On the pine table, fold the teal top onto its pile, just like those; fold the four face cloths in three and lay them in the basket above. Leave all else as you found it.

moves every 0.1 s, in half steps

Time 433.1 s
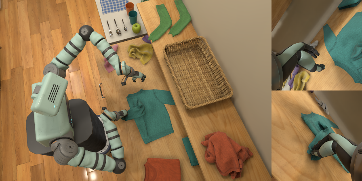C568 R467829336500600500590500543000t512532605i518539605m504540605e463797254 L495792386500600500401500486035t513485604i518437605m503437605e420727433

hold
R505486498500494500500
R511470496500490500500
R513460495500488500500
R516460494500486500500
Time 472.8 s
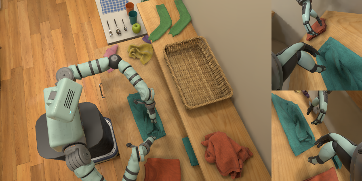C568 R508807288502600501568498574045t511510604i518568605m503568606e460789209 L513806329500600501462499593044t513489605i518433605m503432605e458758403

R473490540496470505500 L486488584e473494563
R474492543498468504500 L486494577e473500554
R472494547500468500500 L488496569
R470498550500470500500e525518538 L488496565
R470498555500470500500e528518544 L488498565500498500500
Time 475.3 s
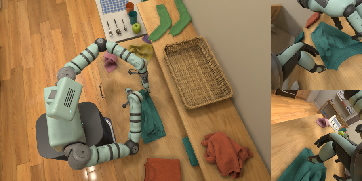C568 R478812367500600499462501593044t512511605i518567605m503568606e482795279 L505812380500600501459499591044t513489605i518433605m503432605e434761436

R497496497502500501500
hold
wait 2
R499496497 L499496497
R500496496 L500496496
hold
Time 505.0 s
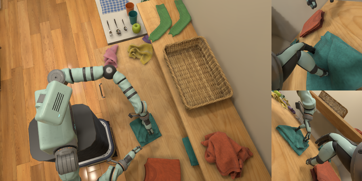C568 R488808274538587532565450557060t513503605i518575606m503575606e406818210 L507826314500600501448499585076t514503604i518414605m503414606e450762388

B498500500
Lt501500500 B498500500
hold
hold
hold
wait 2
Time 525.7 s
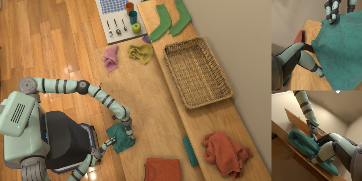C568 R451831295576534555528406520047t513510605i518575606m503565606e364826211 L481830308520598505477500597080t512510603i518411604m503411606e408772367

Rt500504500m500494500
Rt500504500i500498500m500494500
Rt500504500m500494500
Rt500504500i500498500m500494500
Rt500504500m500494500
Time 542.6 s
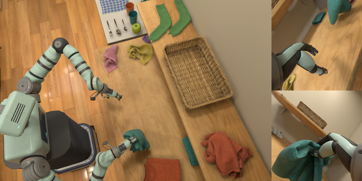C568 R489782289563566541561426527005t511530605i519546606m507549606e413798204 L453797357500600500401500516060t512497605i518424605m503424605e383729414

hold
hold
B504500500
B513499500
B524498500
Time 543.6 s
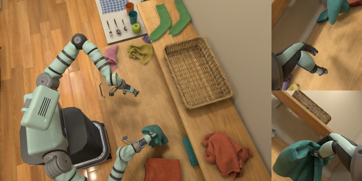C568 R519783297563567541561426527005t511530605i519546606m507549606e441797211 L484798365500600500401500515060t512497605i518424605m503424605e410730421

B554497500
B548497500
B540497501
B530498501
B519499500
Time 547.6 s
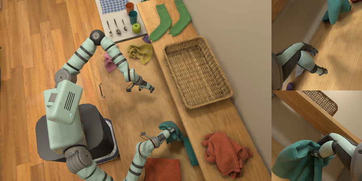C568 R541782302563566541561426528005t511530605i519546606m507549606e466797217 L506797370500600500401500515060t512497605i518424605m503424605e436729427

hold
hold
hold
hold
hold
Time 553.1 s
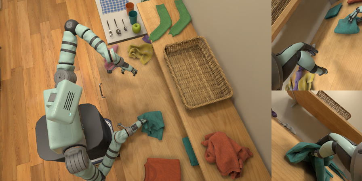C568 R503819324563566541561426528005t511530605i519546606m507549606e428831237 L479782394500600500401500515060t512497605i518424605m503424605e398726443

R489502506
hold
R500498500
hold
L498496499
hold
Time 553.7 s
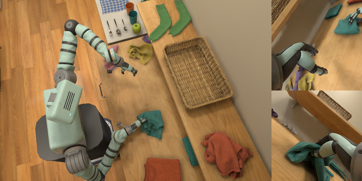C568 R502820325563566541561426528005t511530605i519546606m507549606e427831238 L479782394500600500401500515060t512497605i518424605m503424605e398726443

hold
R497498497
hold
hold
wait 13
R498500499498500504500
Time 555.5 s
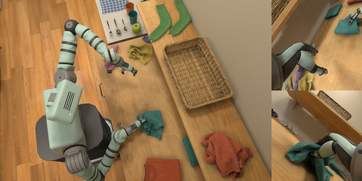C568 R502820325562567541561426528005t511530605i519546606m507549606e427831238 L479782394500600500401500515060t512497605i518424605m503424605e398726443

R498506499496500509500
R497508501497500512500
R497510501497502512500
R496510500497502512500
R496508500498500510500
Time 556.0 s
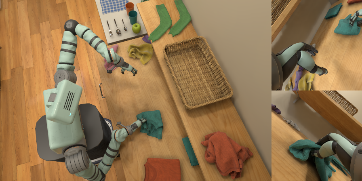C568 R502823325556573538568433529005t511530605i519546606m507548606e428831239 L479782394500600500401500515060t512497605i518424605m503424605e398726443

R497502501497500505500
hold
R498498499
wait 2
B498500500
B491500500
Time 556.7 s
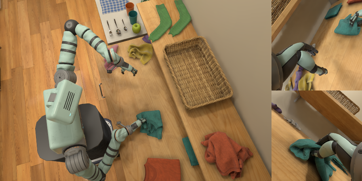C568 R501824325554575537570435530005t511530605i519546606m507548606e428831240 L479782394500600500401500515060t512497605i518424605m503424605e398726443

B479500500
B466500500
B455500500
B446500500
B441500500
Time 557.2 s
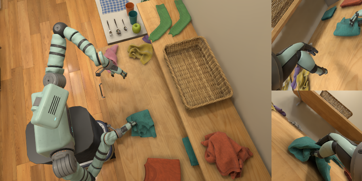C568 R482824320554575537570435530005t511530605i518546606m507548606e409831234 L459782388500600500401500515060t512497605i518424605m503424605e378726438

B439500500
B440499500
B444499500
B451500500
B461500500
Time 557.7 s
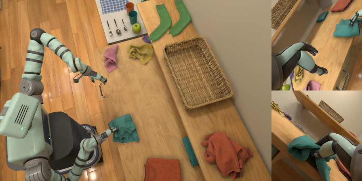C568 R451824310555575537570435530005t511530605i518546606m507548606e379831225 L429781379500600500401500515060t512497605i518424605m503424605e349726429

B473500500
B486500500
hold
hold
hold
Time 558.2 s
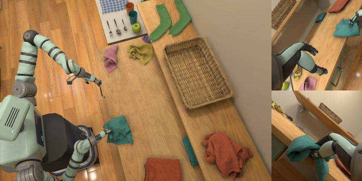C568 R445824309554575537570435530005t511530605i518546606m507548606e372831223 L422782377500600500401500515060t512497605i518424605m503424605e342726426

hold
hold
hold
hold
hold
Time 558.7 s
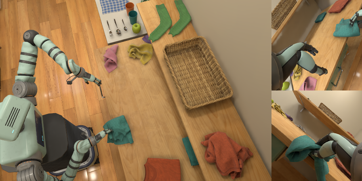C568 R445824309554575537570435530005t511530605i518546606m507548606e372831223 L422782377500600500401500515060t512497605i518424605m503424605e341726427

hold
hold
R496498498501500494500
R498502499503500488500
R499504497505500485500
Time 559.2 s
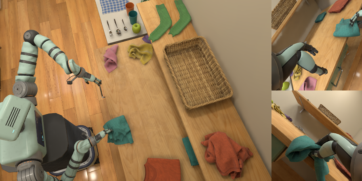C568 R445824309558572538567432529005t511530605i518546606m507548606e370832223 L422782377500600500401500515060t512497605i518424605m503424605e341726427

R499506497506500483500
R499506497504498482500
R499506497505498480500
R498504499507500479500
R498506499507500479500
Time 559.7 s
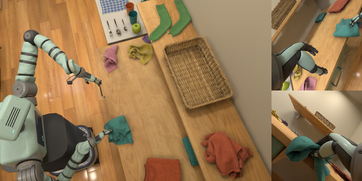C568 R445826309569559542553419525005t511530605i519546606m507549606e362833224 L422782377500600500401500515060t512497605i518424605m503424605e341726427

R498506499507500481500e461506524
R501506498507500481500e468504523
R501506498507500481500e482502516
R499506497506500483500
R498504499507500485500e512500492
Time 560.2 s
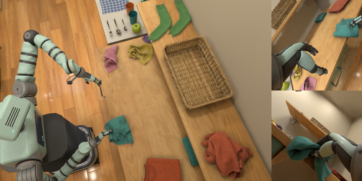C568 R445828309578544545539410520005t511530605i519546606m507549607e355833228 L422782377500600500401500515060t512497605i518424605m503424605e342726427

R500502500506500487500
R501500498504500491500m497485492
hold
hold
hold
R500496500
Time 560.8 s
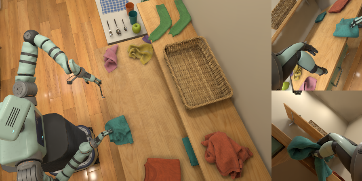C568 R446828309580537546533407518005t511530605i518546606m505549607e359833225 L422782377500600500401500515060t512497605i518424605m503424605e341726427

R500494500t505529486i498482491m499488494
Rt503511495i499496497m499498497
R499494497t502493499i500510499m499508498
R499494497t502488500i500512499m499510498
R501494498t502487500i500512499m499509499
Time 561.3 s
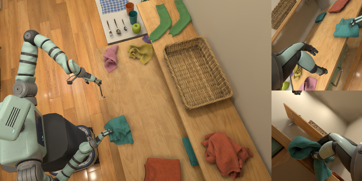C568 R446828309580537546533407518017t512525604i518554605m504556605e358833225 L422782377500600500401500515060t512497605i518424605m503424605e342726427

R500492500i500507500m500505500
R498492499t500497500i500502500m500501500
R498494499t500501500
R499494497t500506500i500499500
Rt501512498i500495499m500498499
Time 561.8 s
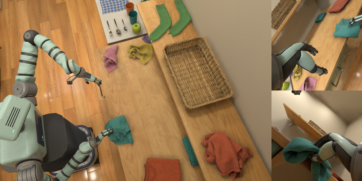C568 R446826309580537546533407518028t513519604i518560605m503560605e358833226 L422782377500600500401500515060t512497605i518424605m503424605e341726427

Rt501518496i500491498m500495499
Rt500496501i500500501m500500501
hold
Rt499487502i500505501
Rt500494500i500502500m500501500
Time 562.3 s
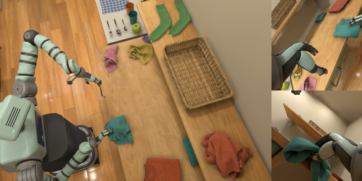C568 R446826309580537546533407518026t513520605i518559605m503559605e358833226 L422782377500600500401500515060t512497605i518424605m503424605e341726427

Rt500499500
hold
hold
hold
hold
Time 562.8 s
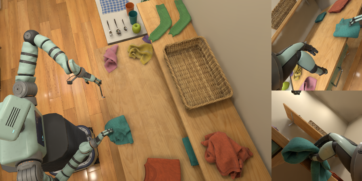C568 R446826309580537546533407518028t513519605i518560605m503560605e358833226 L422782377500600500401500515060t512497605i518424605m503424605e341726427

hold
hold
hold
hold
hold
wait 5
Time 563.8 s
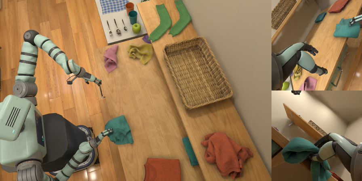C568 R446826309580537546533407518028t513519605i518560605m503560605e358833226 L422782377500600500401500515060t512497605i518424605m503424605e341726427

R498496499500498500500 L500506491499502493500t500506500i500494500m500494500
R498496499500496500500 L501518483499502484500t500511499i500489499m500489500
R499498497500494500500 L499524478498502479500t500512498i500489499m500488500
R499498497500494500500 L500524476497504479500i500492499
R499496497500496500500 L501526474495504478500
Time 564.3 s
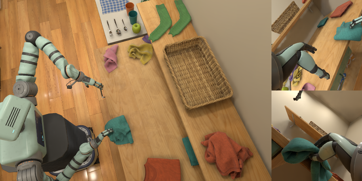C568 R446826309578538549532407519028t513519605i518560605m503560605e360833224 L423788373516599498403516517080t512510603i518411604m503411605e342729428

R499498497500494500500 L500530471496504476500
R499498497500494500500 L501532470496506474500
R499498497500494500500 L502534468495506473500
R499496497501494498500 L502534468495504473500e530538503
R499496497501492498500e512496488 L502536466495504473500e548504491
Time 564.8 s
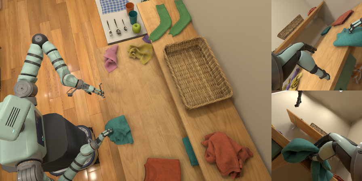C568 R446826309576537553531407521028t513519605i518560605m503560605e363832220 L424797365536593493409537520080t512511603i518411604m503411605e346738429

R499496497500492500500e512496488 L501536463494506471500e564492481
R500498496500494500500 L500536461494506471500e560524484
R500498496500494500500 L500538458492506470500e554564492
R499498497500492500500 L500542458492506470500
R498498499498492499500 L500542456493506468500
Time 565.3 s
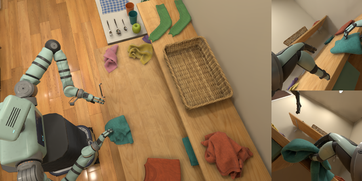C568 R446826308571538559529407523028t513519605i518560605m503560605e367830216 L426809353561577483426564521080t512511603i518411604m503411605e362749426

R500498500498494499500 L499540453490506469500
R499496497500494500500 L499540453490506469500
R499496497501494498500 L500542456491506472500e529588471
R499498497501494498500 L500540456492504474500e528578467
R499498497500492500500 L502538457494504475500
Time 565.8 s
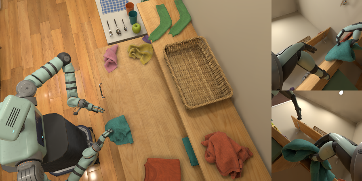C568 R446827308568537563527407525028t513519605i518560605m503560605e371828212 L427820340579556474447583517080t512511603i518411604m503411605e370774419

R499498497500492500500 L507536461493504477500
R501498498500492500500 L509534462492502479500
R500496500500492500500 L508532464493502481500
R498496499500490500500 L507528466494502484500
R498498499500490500500 L506526468496502485500e513540462
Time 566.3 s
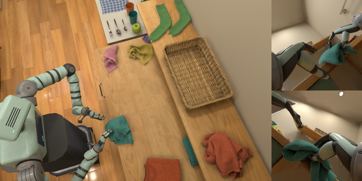C568 R446827308562537568525407528028t513519605i518560605m503560605e377824208 L430829330587539469463592513080t512511603i518411604m503411605e373792409

R501498498500492500500 L505522469497502488500
L504512482
L501502494499500497500
hold
R497496501
hold
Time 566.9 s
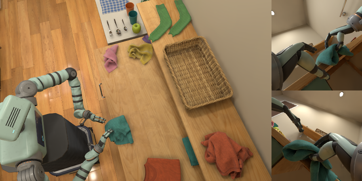C568 R446827308561538570525407528028t513519605i518560605m503560605e380822206 L431832327589534468468594512080t512511603i518411604m503411605e375797404

hold
hold
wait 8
L504498495
L510498492
L516498490
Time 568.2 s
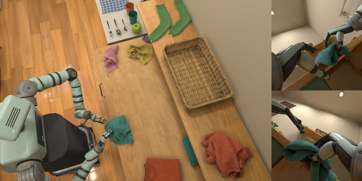C568 R446827308561538570525407528028t513519605i518560605m503560605e380822206 L432832326589534468468594512080t512511603i518411604m503411605e375797403

L518498489
L521496488
L523496489
L521498488
L520498489
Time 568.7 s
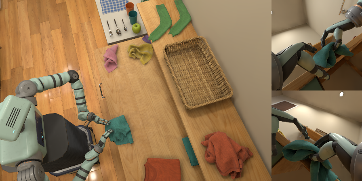C568 R446827308561538570525407528028t513519605i518560605m503560605e380822206 L439832322589534468468594512080t512511603i518411604m503411605e378798399

L521496492
L521496492e516494485
L518496490
L514496493
L508498497
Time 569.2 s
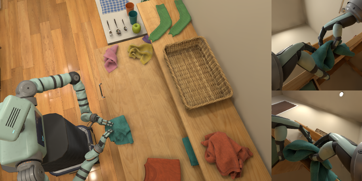C568 R446827308561538570525407528028t513519605i518560605m503560605e380822206 L444832320589534468468594512080t512511603i518411604m503411605e381797396

hold
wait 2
L497496501t500496501i500501500m500501500
L497494501t500489502i500505501m500505500
Li500505501
L498494499i500502500m500505500
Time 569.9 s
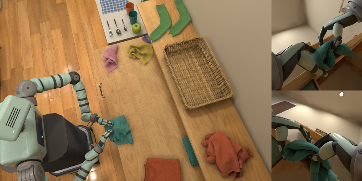C568 R446827308561538570525407528028t513519605i518560605m503560605e380822206 L444832320588534468468594512073t512502605i518419607m503415605e382797396

L496494498t500495500i500499499m500505500
L496494500m500505500
L497494501t500496500i500497498m500505500
L497494501t500496500i500497498m500505500
L497494501t500496500i500492498m500505500
